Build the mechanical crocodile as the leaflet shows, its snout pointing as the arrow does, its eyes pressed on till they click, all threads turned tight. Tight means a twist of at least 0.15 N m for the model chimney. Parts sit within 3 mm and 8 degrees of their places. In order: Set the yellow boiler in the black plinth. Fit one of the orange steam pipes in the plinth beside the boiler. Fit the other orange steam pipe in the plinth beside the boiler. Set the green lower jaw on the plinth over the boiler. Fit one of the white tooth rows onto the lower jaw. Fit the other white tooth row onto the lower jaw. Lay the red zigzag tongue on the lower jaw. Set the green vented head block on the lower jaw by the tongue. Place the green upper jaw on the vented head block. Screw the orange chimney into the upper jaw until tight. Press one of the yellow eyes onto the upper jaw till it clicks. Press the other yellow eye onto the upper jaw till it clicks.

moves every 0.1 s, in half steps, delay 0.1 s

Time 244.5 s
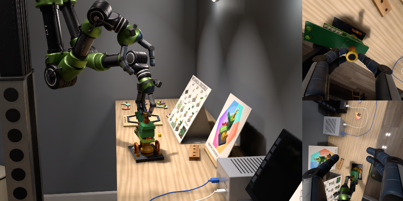C513 R486551604535592481410527465066t500458645i512541647m488541646e404566648 L489610669500600500555500416025t500521646i512479647m488479647e413558740

L498498501498624501500t500483493i500513495m500513496
L496498501498628501500i500510496
L496496501498630501500t500484494i500511497
L496496501498630501500
L497496503498630501500
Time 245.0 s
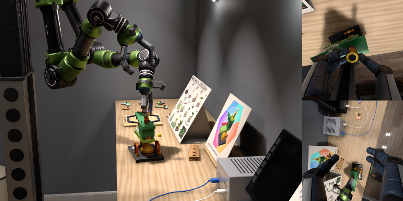C513 R486551604535592481410527465066t500458645i512541646m488541646e404566648 L488611669501600501472501404020t500520644i512483646m488483646e423553737

L497496503499630503500i500511496m500511496
L497496503499622503500
L496496501499588503500
hold
Lt500490497i500507498m500507498
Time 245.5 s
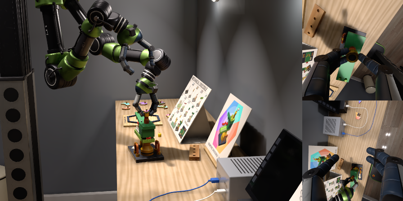C513 R486551604535592481410527465066t500458645i512541647m488541646e403566648 L488611669501600499409500459020t500520644i512483646m488483646e435541728

L496496501500506500500
hold
hold
hold
hold
L499496503500494500500t500492497i500506498m500506498
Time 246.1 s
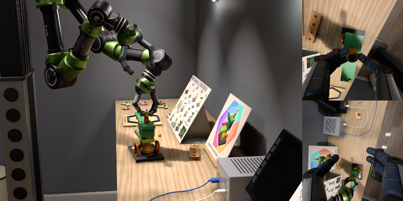C513 R486551604535592481410527465066t500458645i512541647m488541646e403566648 L488611669500600499406500467020t500520645i512483646m488482646e436539727

L499498503500480500500t500497499i500502499m500502499
L499498503500446500500t500501500i500499500m500499500
L499498503500412500500t500502500i500498500m500498500
L499498503500388500500i500498500m500498500
L499498503498376501500i500498500
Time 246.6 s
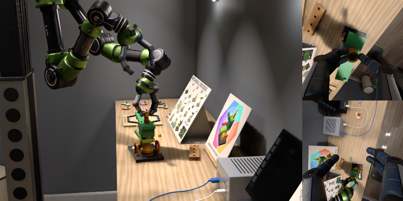C513 R486551604535592481410527465066t500458645i512541646m488541646e404566648 L489611669500600500417500444024t500522645i512482646m488481646e433543730

L496498501498372501500
L496498501498370501500
L496498501498372501500
L496498501497372499500
L497498499499372498500
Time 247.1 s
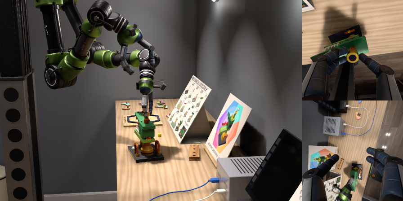C513 R486551604535592481410527465066t500458645i512541647m488541646e404566648 L489611670500600501484501401026t500523645i512480646m488480646e421554738

L497498499499378498500
L499496498497412497500
L497498499497452497500
Li500498500m500499500
hold
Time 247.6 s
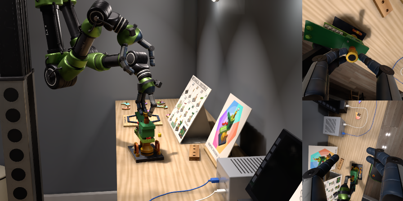C513 R486551604535592481410527465066t500458645i512541647m488541646e404566648 L489611669500600500560500420026t500523645i512480646m488479646e413558740

hold
hold
L497498503500504500500t500496501i500504501m500504501
L497498503500512500500
L497498503500534500500i500505500
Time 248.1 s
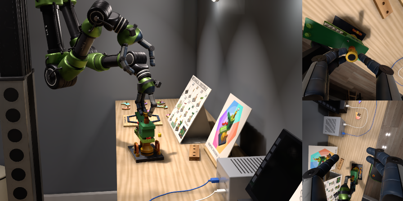C513 R486551604535592481410527465066t500458645i512541647m488541646e404566648 L489611669500600499563499422024t500521645i512479647m488480647e412558740

L497498503500556500500t500499499i500501499m500501499
L499498503500574500500t500492497i500506498m500505498
L499498503500582500500t500485494i500510496m500509496
L498498501500584500500t500481493i500513496m500512496
L498498501499584498500t500482493m500512496
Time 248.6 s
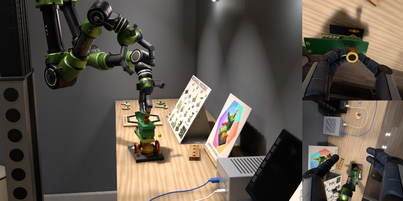C513 R486551604535592481410527465066t500458645i512541646m488541646e404566648 L489611669500600500524500403020t500520645i512482646m488482646e416557740

L497496503498586501500
L497496503498586501500m500513496
L499496503498586501500
L499496503500580500500m500512496
L499496503500558500500
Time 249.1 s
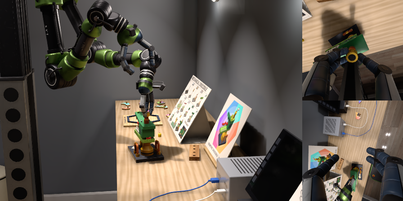C513 R486551604535592481410527465066t500458645i512541647m488541646e404566648 L488611669500600500464500407019t500519645i512483646m488482646e423552737

hold
hold
hold
hold
hold
L497496503500524500500
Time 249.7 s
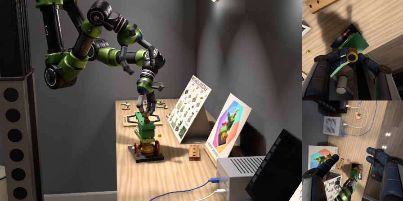C513 R486551604535592481410527465066t500458645i512541647m488541646e404566648 L488611669500600500446500416019t500519645i512483646m488482646e427549734

L497496503500548500500
L497496503500568500500
L497496503500574500500
L497496503500576500500
L497496503500572500500
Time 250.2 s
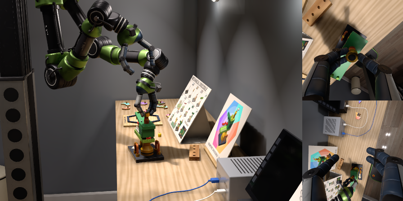C513 R486551604535592481410527465066t500458645i512541646m488541646e404566648 L488611669500600500426500433019t500519645i512483646m488482646e432545731

L497496503500552500500
hold
hold
hold
hold
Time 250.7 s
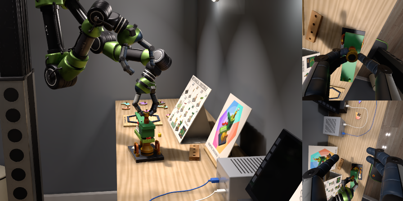C513 R486551604535592481410527465066t500458645i512541646m488541646e404566648 L488611669500600499406500466019t500519645i512483646m488482646e436540727

hold
L499496503500494500500t500491497i500506498m500506498
L499496503500482500500t500501500i500501500m500501500
L499498503500448500500t500502500i500498500m500499500
L499498503500412500500t500502500i500497500m500497500
L497498503500386500500t500501500i500497500m500497500
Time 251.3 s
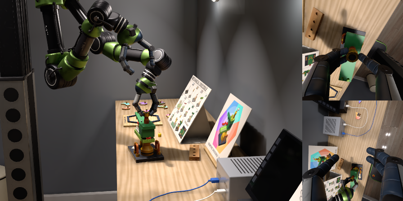C513 R486551604535592481410527465066t500458645i512541646m488541646e404566648 L488610669500600500408500461022t500521645i512482647m488482647e435541728

L496498501498374501500
L496498501498372501500
L496498501498372501500t500500499i500499500
L496498501497372499500
L496498501497370499500
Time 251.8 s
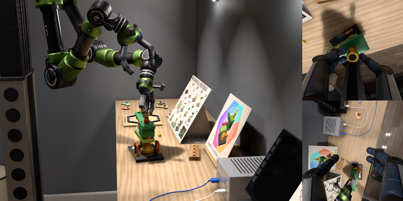C513 R486551604535592481410527465066t500458645i512541646m488541646e404566648 L489610670500600501475501403027t500523645i512479647m488479647e423552737

L496498500497370499500
L497498499497378499500
L497496499497414497500
L497498499497452497500
L498498501499482498500
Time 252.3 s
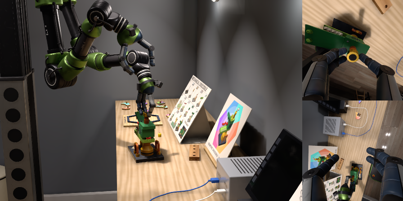C513 R486551604535592481410527465066t500458645i512541646m488541646e404566648 L488611670499600500553501415028t500523645i512479647m488479647e413558740

Lt500500501i500499500m500499500
hold
hold
L496498501500504500500t500495500i500505500m500505500
L496498501500512500500
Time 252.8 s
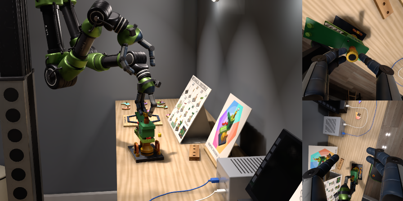C513 R486551604535592481410527465066t500458645i512541646m488541646e404566648 L489610669500600500564500423028t500523646i512478647m488478647e412558740

L498498501500534500500t500495500i500505500m500505500
L499498503500558500500t500501500i500501500m500505500
L497498503500574500500t500493497i500505498m500504498
L496498501499582498500t500486494i500510496m500509496
L498498501497584499500t500483494i500511496m500510496
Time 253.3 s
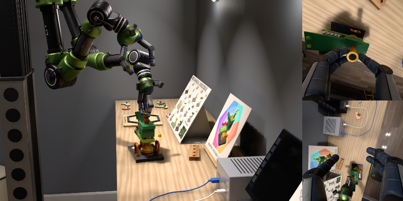C513 R486551604535592481410527465066t500458645i512541647m488541646e404566648 L488610669500600500535500406021t500521645i512482647m488483647e414557740

L498498501498584501500t500483493i500511496m500511496
L498496501498584501500t500483493i500512496
L496496501500586500500
L497496503500586500500m500512496
L497496503498580501500
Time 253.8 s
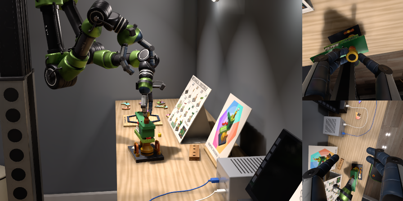C513 R486551604535592481410527465066t500458645i512541646m488541646e404566648 L488611669500600500481500402019t500519645i512483646m488483646e421553738

L499496503498558501500
hold
L498496501
hold
hold
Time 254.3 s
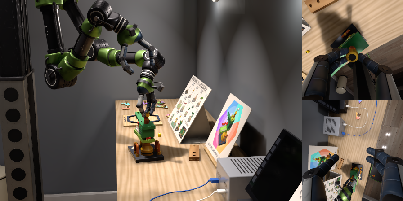C513 R486551604535592481410527465066t500458645i512541647m488541646e404566648 L488611669500600500446500416019t500519645i512483646m488483646e427549735

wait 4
L500494500
hold
hold
L499496503500524500500
L499496503500550500500
L499494503500568500500
L499494503500576500500
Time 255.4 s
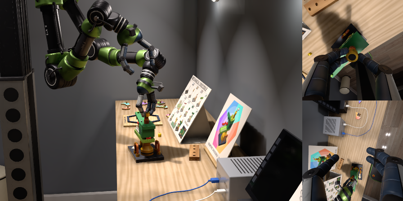C513 R486551604535592481410527465066t500458645i512541647m488541646e404566648 L488611669500600500441500419019t500519645i512483646m488483646e429548733

L499494503500578500500
L499494503498574501500
L499494503498552501500
hold
L499494503500512500500
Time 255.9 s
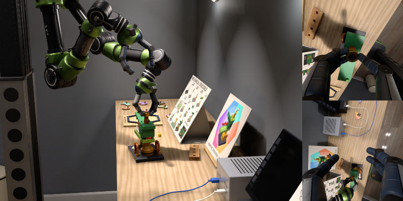C513 R486551604535592481410527465066t500458645i512541647m488541646e404566648 L488611669500600499408500462019t500519645i512483646m488483646e435540727

hold
hold
hold
L498494501500494500500t500492497i500506498m500506498
L498494501500482500500t500501500i500501500m500501500
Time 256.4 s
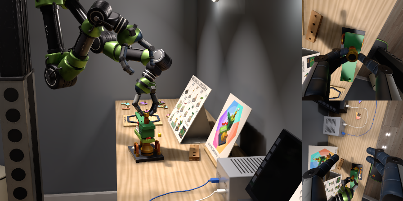C513 R486551604535592481410527465066t500458645i512541647m488541646e404566648 L488611670500600500406500466019t500519645i512483646m488483646e436539727

L501496502500448500500t500501500i500498500m500499500
L498496501500412500500t500502500i500497500m500497500
L498498501500386500500
L497498503498376501500
L497498503498372501500
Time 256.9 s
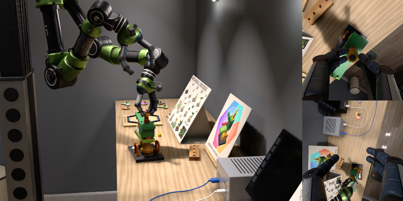C513 R486551604535592481410527465066t500458645i512541647m488541646e404566648 L489610669501600501434501425026t500523645i512480646m488480647e431546732

L494498502498372501500
L496500501497372499500
L496500501497372499500
L496498501497372499500
L497496499497378499500
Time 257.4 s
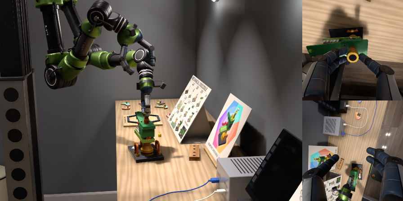C513 R486551604535592481410527465066t500458645i512541646m488541646e404566648 L489610670499600501521501402026t500523645i512480646m488480646e418555739

L497496499497412497500
hold
L497498499499482498500i500499500m500499500
Li500498500m500498500
hold
